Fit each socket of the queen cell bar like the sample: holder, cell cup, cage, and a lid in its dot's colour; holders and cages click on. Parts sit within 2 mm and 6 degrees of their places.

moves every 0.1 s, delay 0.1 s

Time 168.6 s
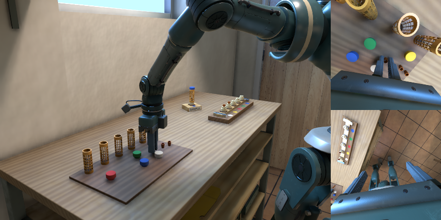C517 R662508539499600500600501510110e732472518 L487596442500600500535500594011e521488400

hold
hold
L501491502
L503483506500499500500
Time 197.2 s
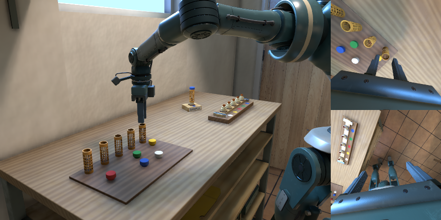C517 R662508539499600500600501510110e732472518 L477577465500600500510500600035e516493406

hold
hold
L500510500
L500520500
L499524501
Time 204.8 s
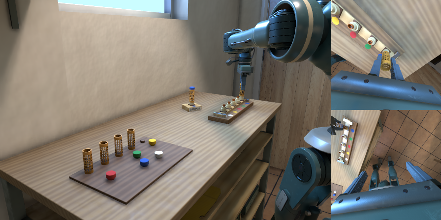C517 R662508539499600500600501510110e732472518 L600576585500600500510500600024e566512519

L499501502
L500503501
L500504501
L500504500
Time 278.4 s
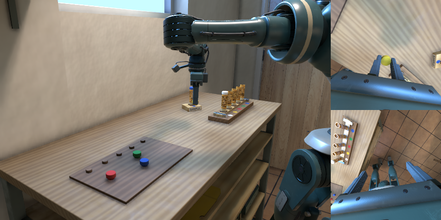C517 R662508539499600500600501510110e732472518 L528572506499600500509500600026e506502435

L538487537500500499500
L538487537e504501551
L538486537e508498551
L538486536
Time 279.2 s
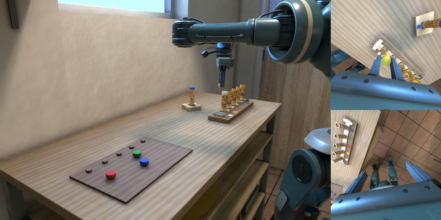C517 R662508539500600500600500510110e732472518 L561561536500600500509500600026e513503477

L528505524
L518514515
L508516507
L502512503
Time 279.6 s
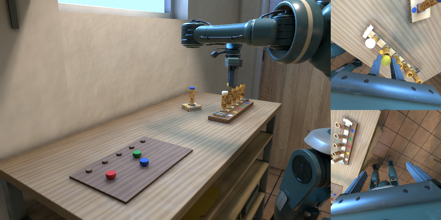C517 R662508539499600500600501510110e732472518 L574563547500600500509500600026e522504491

L500508501
L500505500
hold
hold
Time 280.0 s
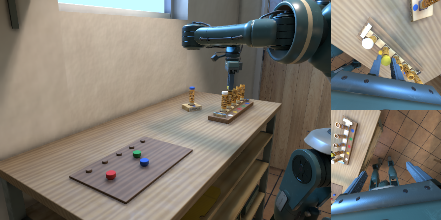C517 R662508539499600500600501510110e732472518 L574567548500600500509500600026e523506492

hold
L500501499
L500503499
L500505500
L500506500
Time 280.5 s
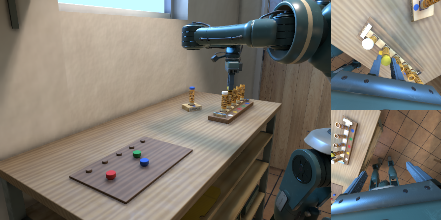C517 R662508539499600500600501510110e732472518 L574567547500600500509500600026e522506492

L500506500
L500505500
L500504500
hold
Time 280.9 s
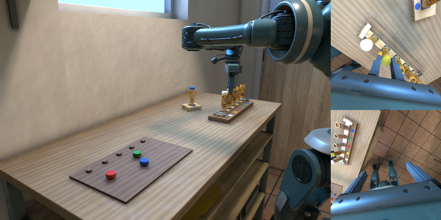C517 R662508539499600500600501510110e732472518 L574570547500600500509500600026e523507492

hold
L500500500500500500512
hold
hold
hold
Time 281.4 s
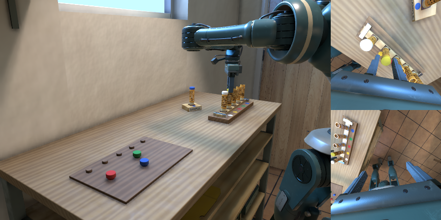C517 R662508539499600500600501510110e732472518 L574570547500600500509500600035e523507492

L500498500
L499491500
L497484498
L487483490500498500500e489489486
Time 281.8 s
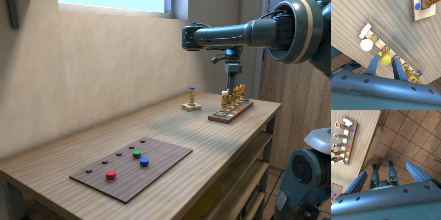C517 R662508539499600500600501510110e732472518 L574568547500600500509500600038e522507492

L475487480500496500500
L464495470500495500500
L459502465499494500500
L458506463499494500500
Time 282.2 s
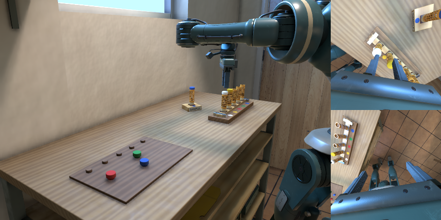C517 R662508539499600500600501510110e732472518 L564563540500600501505499600038e516503481

L458508462500494500500
L458508461500494500500
L459507461500494500500
L460507460499494500500
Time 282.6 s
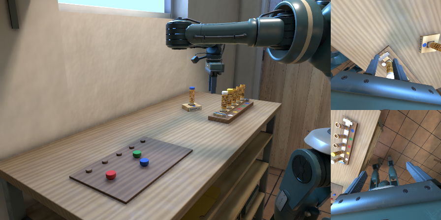C517 R662508539499600500600501510110e732472518 L546566524500600501496499600038e507503459

L461508460499494500500
L461508459500494501500
L461508458500494501500
L462508457500494500500e509496450
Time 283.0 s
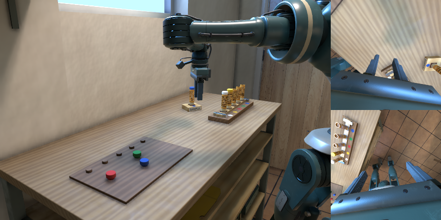C517 R662508539499600500600501510110e732472518 L532569509500600500488500599038e506502436

L463508457500494500500e513497453
L464507458500493500500e515496456
L464507456499493500500e516494462
L465507456499494500500e517494465
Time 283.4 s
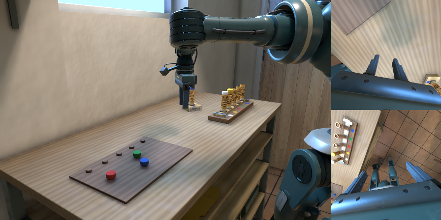C517 R662508539499600500600501510110e732473518 L513572489500600501478499598038e511499415

L466508455500494500500e518495468
L466508454500494501500e519496469
L467507454500494501500
L468507454500494500500
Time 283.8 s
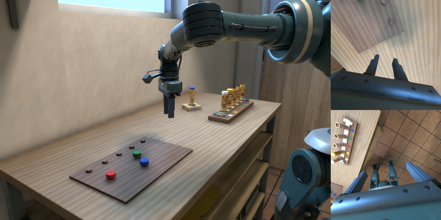C517 R662508539499600500600501510110e732472518 L499575470500600500469500595038e519497401

L469507453500494500500
L470507452500494500500e514501484
L470507452500494500500e514504484
L471507452500493500500e511505488
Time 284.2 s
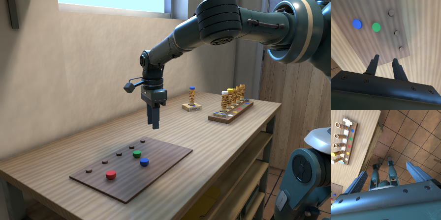C517 R662508539499600500600501510110e732472518 L485578451500600500461500592038e526496392

L471508451499493501500e509503491
L472508450499494501500e508506492
L473506450500494500500e506508494
L474507450500494500500
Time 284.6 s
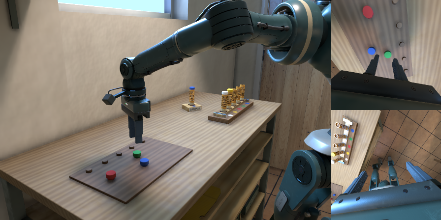C517 R662508539499600500600501510110e732473518 L473582430500600500453500588038e530499388

L476510450500494500500
L479511457500495500500
L484514466500496500500
L490514480499497501500
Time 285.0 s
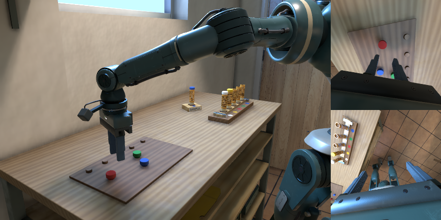C517 R662508539499600500600501510110e732473518 L462585410500600501445500584038e529503388

L495511492
L499506498
hold
hold
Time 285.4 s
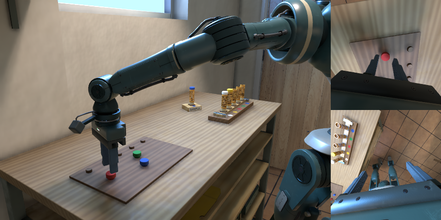C517 R662508539499600500600501510110e732473518 L460589404500600500443500582038e528506389

hold
L500508501
L500515501
L500515501
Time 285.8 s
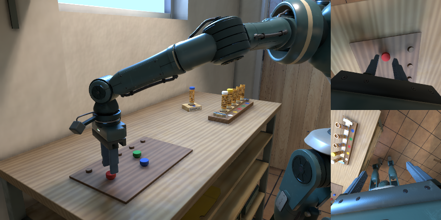C517 R662508539499600500600501510110e732473518 L460591404500600500443500582038e528506390

L500510500
hold
hold
hold
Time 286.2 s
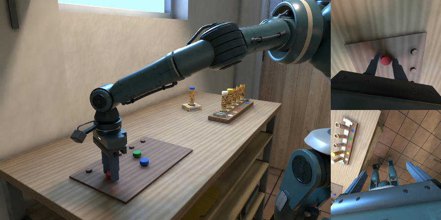C517 R662508539499600500600501510110e732473518 L460595404500600500443500582038e527509391

L500500500500500500486
hold
hold
hold
hold
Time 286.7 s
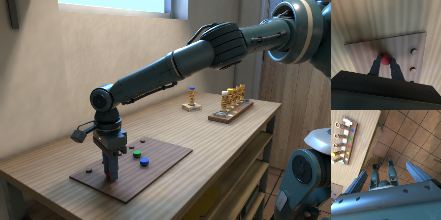C517 R662508539499600500600501510110e732473518 L460595404499600500443500582027e527509391

hold
L500491502e501499498
L503482507500501500500
L510478521500503500500
L518479535500505500500
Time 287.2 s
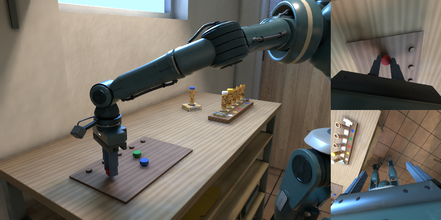C517 R662508539499600500600501510110e732472518 L460593405500600500443500582026e528507390

L523484546500506500500e503485495
L526488550500506499500
L527491551500505499500
L528491551500505500500
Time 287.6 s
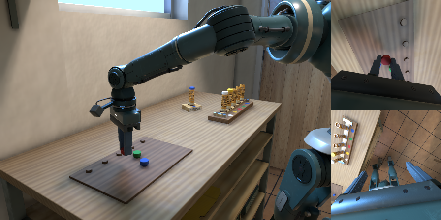C517 R662508539500600500600501510110e732472518 L468585420499600500450500586026e530500388

L529491550501506500500e494496506
L529491550501506500500e493498507
L530491549500506499500e489498512
L531492549500506499500e486498516
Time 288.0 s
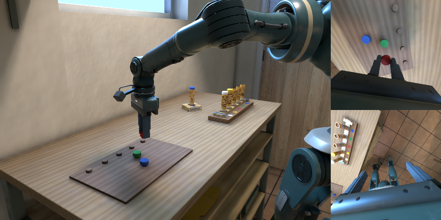C517 R662508539499600500600501510110e732472518 L482581444499600500457499591026e527497390

L531491548500506500500e486500517
L531490548500505500500e484501520
L532491547500505499500e482504524
L533491548500506499500e481503527
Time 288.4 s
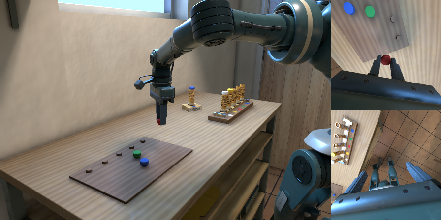C517 R662508539499600500600501510110e732473518 L495577464499600500465500594026e521497398

L534491547500506500500e481505531
L534491546500506500500
L534490546501506500500
L535491546501506499500
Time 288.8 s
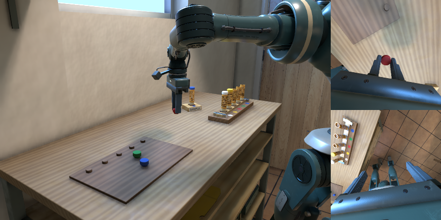C517 R662508539499600500600501510110e732473518 L509574484499600500473500596026e513499411

L536491545500505499500
L537491544500505500500
L537490545500506500500
L537490544500506500500
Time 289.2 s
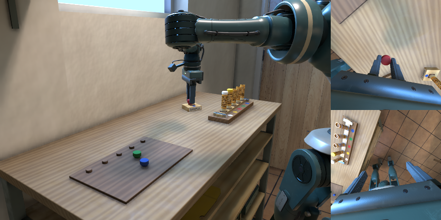C517 R662508539499600500600501510110e732472518 L523570501500600500480500598026e507501431

L538491543500506500500
L539491543500506500500
L540491542500506499500e507500556
L540490542501505499500
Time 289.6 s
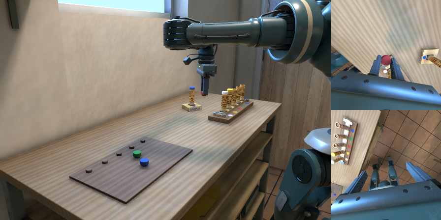C517 R662508539500600500600500510110e732472518 L539566519500600500489500599026e507504455

L540490541501505500500
L541491540500506500500
L541491540500506500500
L542491539501506500500
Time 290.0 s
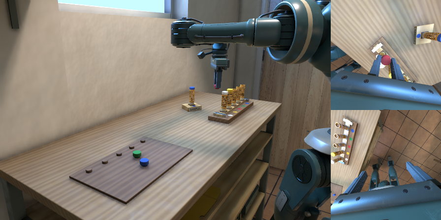C517 R662508539500600500600500510110e732472518 L558562538500600500498500600026e514503478

L542493538501506500500
L541496537500505500500
L533506530500504500500e530499533
L523515521501504500500
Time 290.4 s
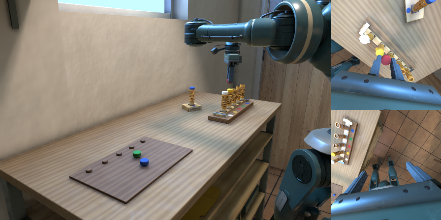C517 R662508539500600500600500510110e732472518 L574559553500600500505500600026e527503497

L512517510
L504514503
L500509500
L499506500
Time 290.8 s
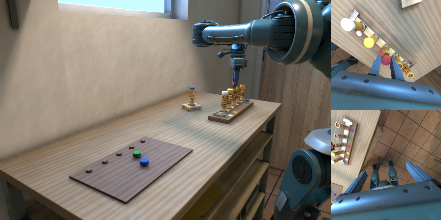C517 R662508539499600500600501510110e732473518 L583565560499600500509500600026e533504503

hold
L500501500
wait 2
L500502500
L500503500
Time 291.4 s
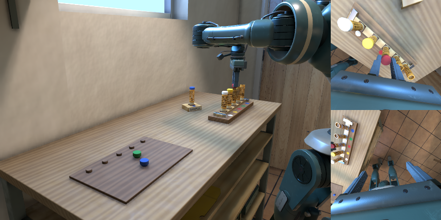C517 R662508539499600500600501510110e732473518 L583566560500600500509500600026e533505503

L500505500
L500506500
L500506500
L500505500
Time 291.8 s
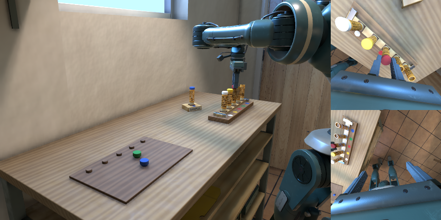C517 R662508539499600500600501510110e732473518 L583568560500600500509500600026e533506503

L500503500
hold
hold
L500500500500500500512
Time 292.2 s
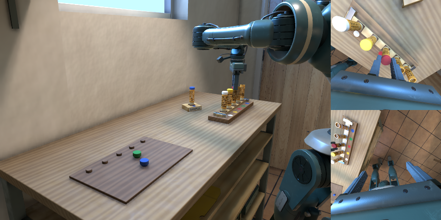C517 R662508539499600500600501510110e732473518 L583570560500600500509500600026e533507503

hold
hold
hold
L500499500
L499491500
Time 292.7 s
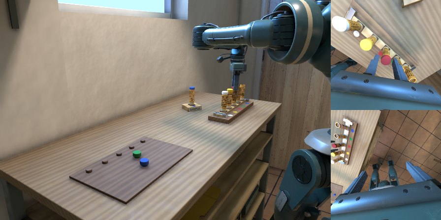C517 R662508539499600500600501510110e732473518 L583570560500600500509500600038e533507503

L497482498
L489480490
L479484481
L469493472
